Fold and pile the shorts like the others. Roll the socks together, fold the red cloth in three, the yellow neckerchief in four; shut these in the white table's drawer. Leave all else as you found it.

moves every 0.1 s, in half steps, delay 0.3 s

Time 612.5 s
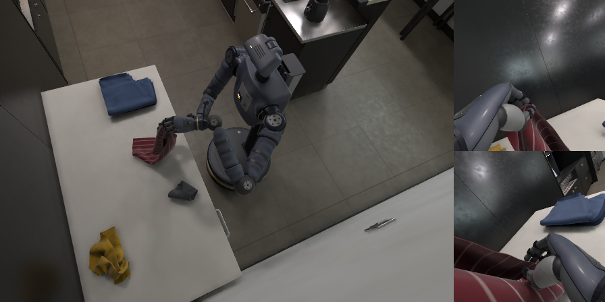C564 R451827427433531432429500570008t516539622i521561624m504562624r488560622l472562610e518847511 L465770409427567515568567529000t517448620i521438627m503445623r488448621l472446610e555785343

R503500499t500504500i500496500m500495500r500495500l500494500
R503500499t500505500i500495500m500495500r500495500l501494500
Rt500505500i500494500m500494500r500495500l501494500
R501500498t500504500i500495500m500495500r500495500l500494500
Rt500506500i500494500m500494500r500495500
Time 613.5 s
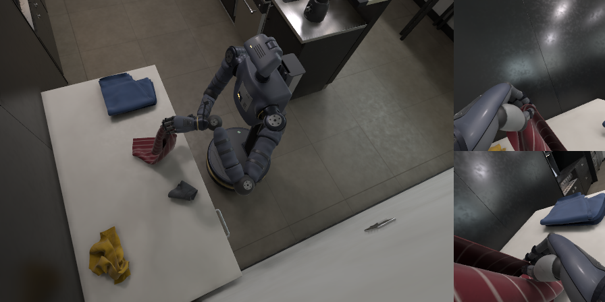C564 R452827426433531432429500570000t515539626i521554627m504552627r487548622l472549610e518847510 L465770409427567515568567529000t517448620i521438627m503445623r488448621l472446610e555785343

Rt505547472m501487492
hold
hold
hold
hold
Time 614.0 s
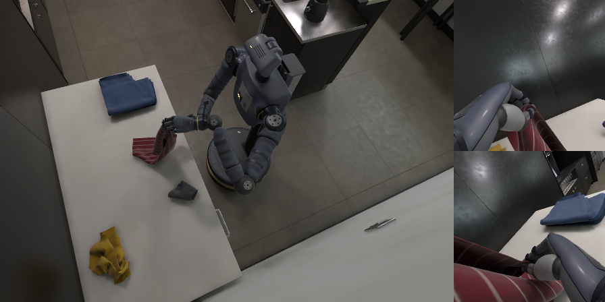C564 R452827426433531432429500570000t517543625i521553626m504548625r488547622l472549610e518847510 L465770409427567515568567529000t517448620i521438627m503445623r488448621l472446610e555785343

hold
R499492508504498502500 L503496499
R497482516507496505500 L503492499502502501500
R494470524510492507500 L503486497
R492462529516490509500e469488537 L504482495504502502500
R491450537519488510500e459482546 L506478496504504502500
R490442544521484513500e457478551 L506476496503506503500
R490438544522484514500e456476553 L507474494505506504500
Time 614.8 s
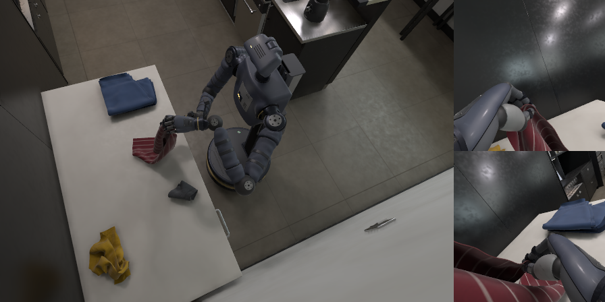C564 R451823429435533431426493567000t517543625i521553626m505548625r488547622l472549610e516847514 L466768408427567517568567529000t517448620i521438627m503445623r488448621l472446610e556784343

R491436542524484515500e455470550 L507472494505504504500
R493434538524484515500e454464548 L507472494504504502500
R493434538522484514500e454460548 L507472494504504502500
R493432536523484512500e453454545 L509474495505504504500
R494430534523482512500e453450543 L509476495505506504500
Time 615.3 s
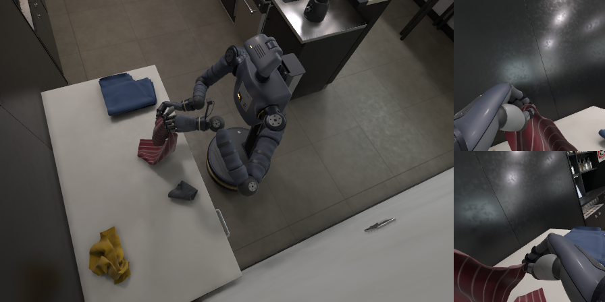C564 R448805441441541430419469551000t517543625i522553626m504548625r488547622l472549610e502839529 L467761407426564523568568529000t516448620i521438627m503445623r488448621l472446610e559781340

R496428529522482514500e455446540 L507474494505506504500
R497428527522484514500e455444535 L507474494504504502500
R498426525522484514500e458440532 L507474494504504502500
R499426523522484514500e461436531 L507474494503504503500
R500424520522484514500e462434527 L507476494505504504500
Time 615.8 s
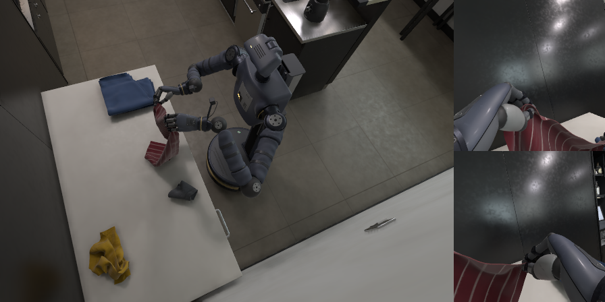C564 R447787450446549431418451530000t517544625i522553626m504548625r488547622l472549610e490825540 L469754406426560529567569528000t516448620i521438627m503445623r488448621l472446610e562779339

R501426518521484511500e464432524 L507476494505504504500
R502424516521484511500e468432519 L505476493504504502500
R503424514521486513500e472432514 L505476493504504502500
R504424510521486513500 L507476494503506503500
R505424509521484513500 L509476495505506504500
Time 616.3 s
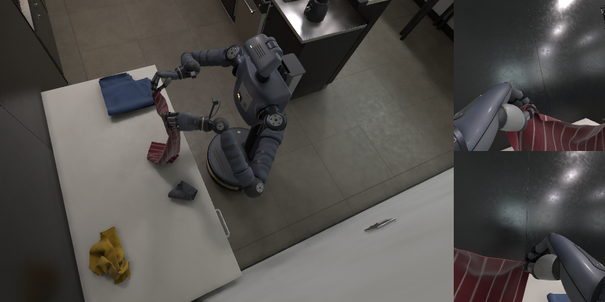C564 R447770455450556434421439509000t517544625i522553626m504548625r488547622l472549610e481811546 L471748404425557533566570528000t516448620i521439627m503445623r488448621l472446610e564778338

R506424507521484513500 L507476494505504504500
R504426506521486511500 L507476494503504503500
R504432506518488510500 L504480495504504502500
R505444504514488508500 L503484497
R504458502510490507500 L503488497502502501500
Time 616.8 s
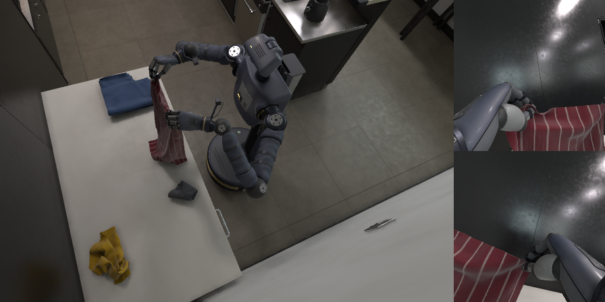C564 R449748458452564440430431483000t517544625i522553626m504548625r488547622l472549610e473790547 L472741403425554539565571528000t516448620i521439627m503445623r488448621l472446610e567776337

R504470502507494505500 L503492499
R502484501503498503500
L500498500
hold
hold
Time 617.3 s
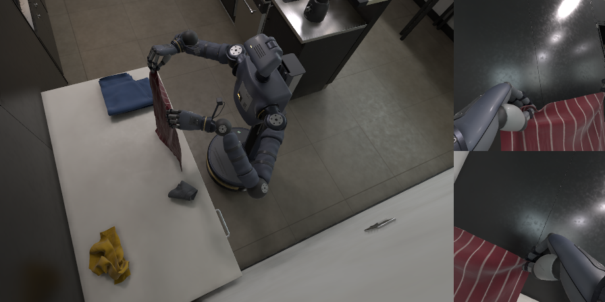C564 R450738458452566442435429472000t517545625i522553626m504548625r488547622l472549610e471782546 L473738402426553541565570528000t516448620i521439627m503445623r488448621l472446610e568775337

hold
hold
hold
hold
hold
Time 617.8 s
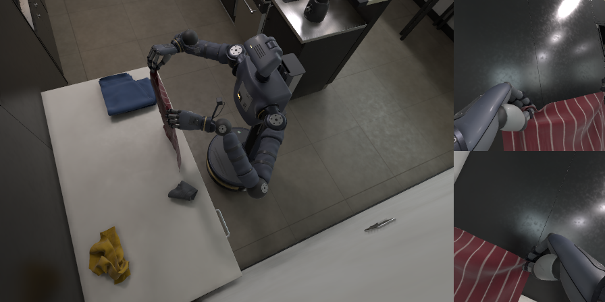C564 R449738458452566442435429473000t517545625i522553626m504548625r488547622l472549610e471782546 L473738402426553541565570528000t516448620i521439627m503445623r488448621l472446610e568775337

hold
hold
hold
hold
hold
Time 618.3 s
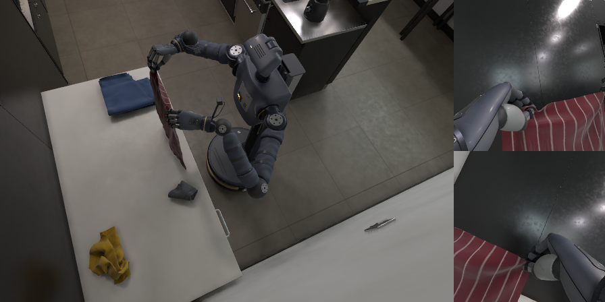C564 R449738458452566442435429473000t517545625i522553626m504548625r488547622l472549610e471782546 L473738402426553541565570528000t516448620i521439627m503445623r488448621l472446610e568775337

hold
hold
hold
hold
hold
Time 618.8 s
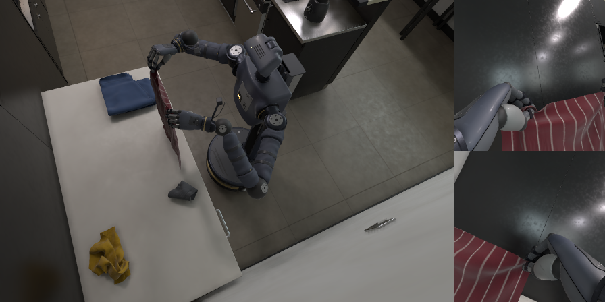C564 R449738458452566442435429473000t517545625i522553626m504548625r488547622l472549610e471782546 L473738402426553541565570528000t516448620i521439627m503445623r488448621l472446610e568775337

hold
hold
hold
hold
hold
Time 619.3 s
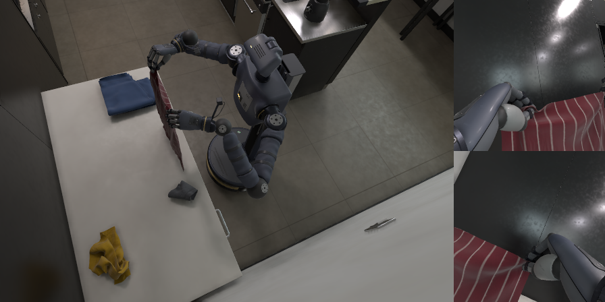C564 R449738458452566442435429473000t517545625i522553626m504548625r488547622l472549610e471782546 L473738402426553541565570528000t516448620i521439627m503445623r488448621l472446610e568775337

hold
hold
hold
hold
hold
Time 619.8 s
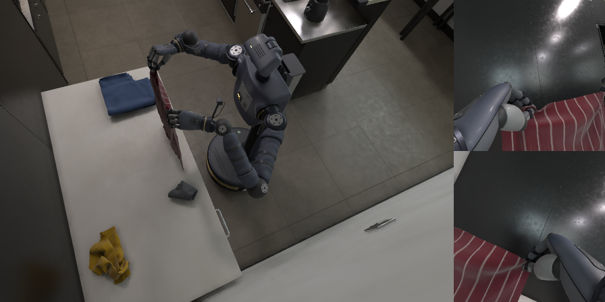C564 R449738458452566442435429473000t517545625i522553626m504548625r488547622l472549610e471782546 L473738402426553541565570528000t516448620i521439627m503445623r488448621l472446610e568775337

hold
hold
B493500500
B480500500
B464500500
B452500498
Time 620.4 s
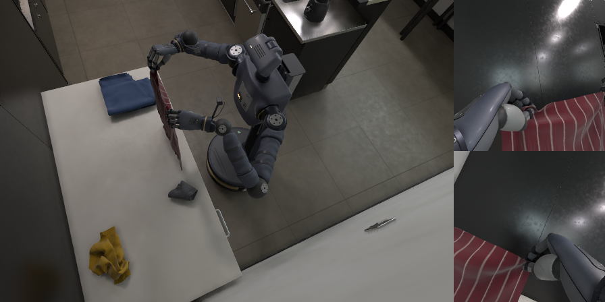C564 R449738458452566442435429473000t517545625i522553626m504548625r488547622l472549610e471782546 L473738402426553541565570528000t516448620i521439627m503445623r488448621l472446610e568775337

B445500498
B445500498
B452500499
B464500499
B480500499
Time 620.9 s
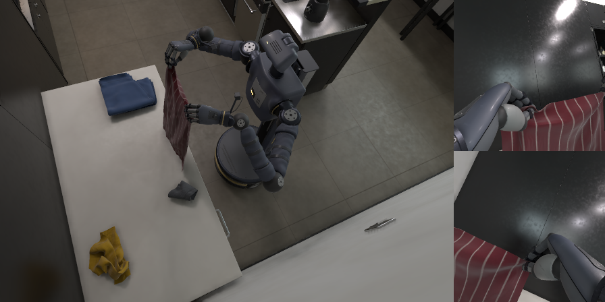C564 R471737467452566442435429473000t517545625i522553626m504548625r488547622l472549610e489782553 L495738411425553541565571528000t516448620i521439627m503445623r488448621l472446610e586775344

hold
hold
hold
R500500500
hold
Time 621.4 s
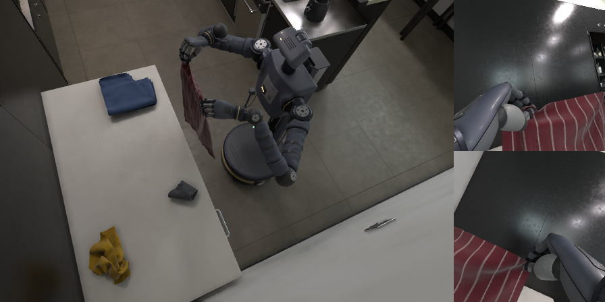C564 R483737473452566442435429473000t517545625i522553626m504548625r488547622l472549610e504782560 L506738417426553541565571527000t516448620i521439627m503445623r488448621l472446610e600775351

R506498502502500501500
L500500500
hold
hold
hold
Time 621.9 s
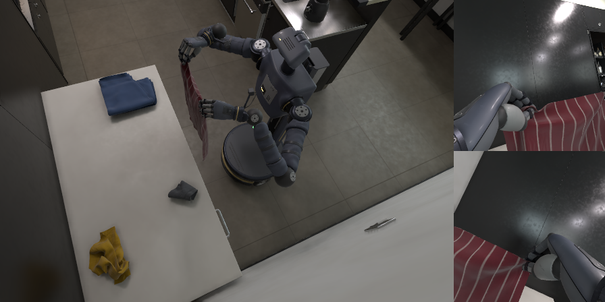C564 R482738472452567443435429472000t517545625i522553626m504548625r488547622l472549610e504782560 L506738416426553541565570528000t516448620i521439627m503445623r488448621l472446610e600775350

hold
hold
hold
R497508503501500498500 L498508504497498497500
R495516507503500497500 L496516509494494493500
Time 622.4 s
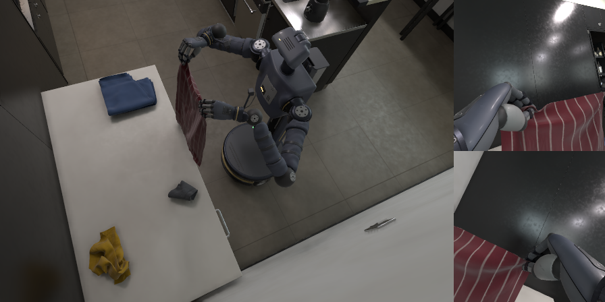C564 R482738472452567443435429472000t517545625i522553626m504548625r488547622l472549610e504782560 L506738416426553541565570528000t516448620i521439627m503445623r488448621l472446610e600775350

R493526512503502497500 L491524516491490492500
R489534517504502495500 L488532519489486489500
R485546520508502492500 L485544524487484484500
R484552523508504490500 L484552528482482481500
R484556523508504490500 L483554530480480481500
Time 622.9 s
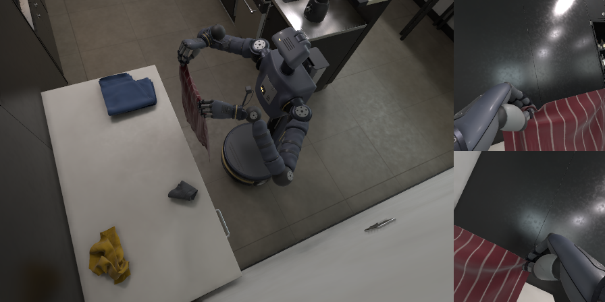C564 R481742474453569445433431472000t517545625i522553626m504549625r488547622l472549610e505783562 L504742418426558534567568528000t516448620i521439627m503445623r488448621l472446610e597774351

R482556523508504490500 L483552530483478480500
R485548520508502492500 L485546526485482483500
R489540517507502494500 L487538521487486486500e458482528
R491530511506502496500 L490530513489488489500e470482520
R494520508503502497500 L494520508492492492500e479490515
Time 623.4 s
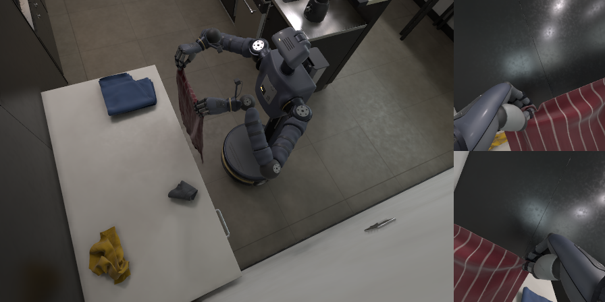C564 R476758480458577452427440469000t517545625i522554627m504548625r488547622l472549610e511790571 L500757425434575510574560531000t517447619i521438627m503445623r488448621l472446610e580770360

L498510506495496496500
R499504502 L499504502499498497500
R500500500
hold
hold
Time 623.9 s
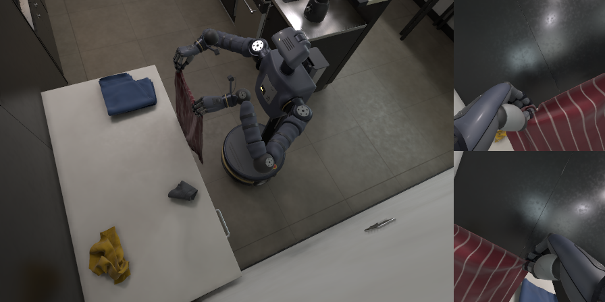C564 R474763483459579454425442468000t517546624i522554627m504548625r488547622l472549610e513791574 L498762427439579502575558532000t517447619i521438627m503445623r488448621l472446610e575768363

hold
hold
hold
hold
hold
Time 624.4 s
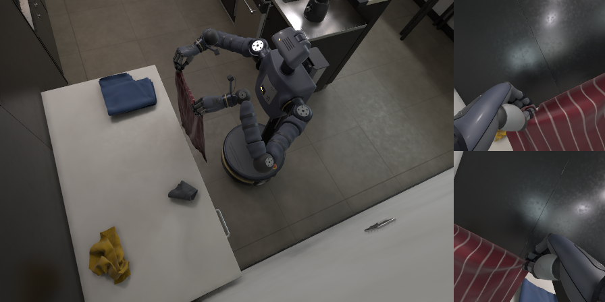C564 R475763483459579454425442468000t517546624i522554627m504548625r488547622l472549610e513791574 L498762427439579502575557532000t517447619i521438627m503445623r488448621l472446610e575768363

hold
hold
hold
hold
hold
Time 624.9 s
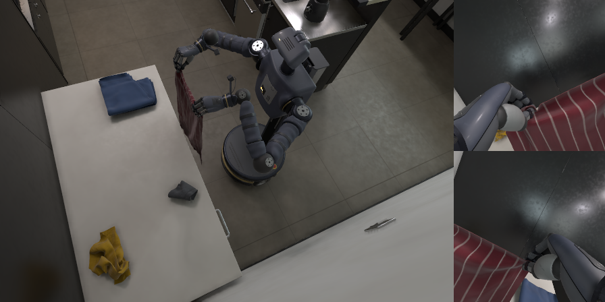C564 R474763483459579454425442468000t517546624i522554627m504548625r488547622l472549610e513791574 L498763427439579502575557532000t517447619i521438627m503445623r488448621l472446610e575768363

B501500500
B509500500
B525500500
B540500500
B549500501
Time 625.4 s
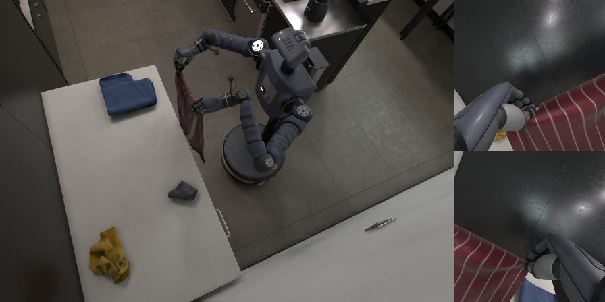C564 R474762483459579454425442468000t517546624i522554627m504548625r488547622l472549610e512791574 L498762427439579502575558532000t517447619i521438627m503445623r488448621l472446610e575768363

B551500501
B544500501
B530500500
B513500500
hold
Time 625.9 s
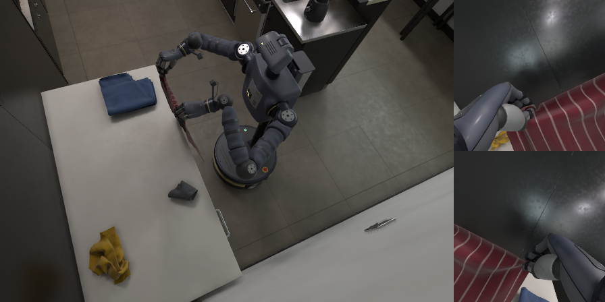C564 R452763473459579454425443468000t517546624i522554627m504548625r488547622l472549610e494791566 L476763418439579502575557532000t517447619i521438627m503445623r488448621l472446610e556768356

hold
hold
hold
hold
hold
